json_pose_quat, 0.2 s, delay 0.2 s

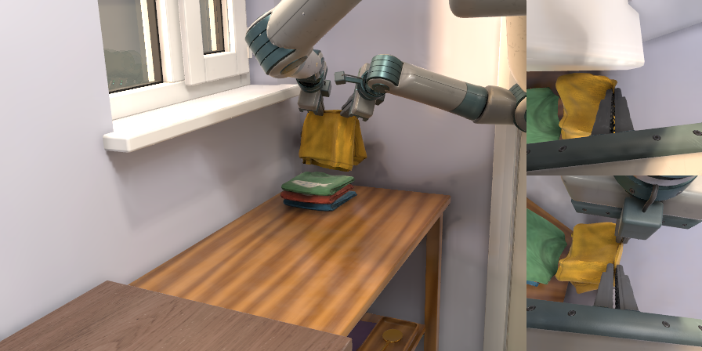R 489 -376 1012, 61 -64 -46, 0 -58 81, 5. L 578 -398 1008, 24 -79 -56, 0 -58 81, 3. Base. Camera -98 1093 1285, 48 -83 -27, -87 -49 -5
{"right": {"position": [0.489, -0.376, 1.012], "rotation": [0.432, 0.841, 0.147, 0.289], "gripper": 0.005}, "left": {"position": [0.578, -0.398, 1.008], "rotation": [0.454, 0.883, 0.058, 0.108], "gripper": 0.003}, "base": [0.000, 0.000, 0.000]}

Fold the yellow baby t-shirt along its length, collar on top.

{"right": {"position": [0.490, -0.381, 1.008], "rotation": [0.438, 0.839, 0.149, 0.287], "gripper": 0.002}, "left": {"position": [0.579, -0.404, 1.004], "rotation": [0.456, 0.881, 0.057, 0.109], "gripper": 0.002}}
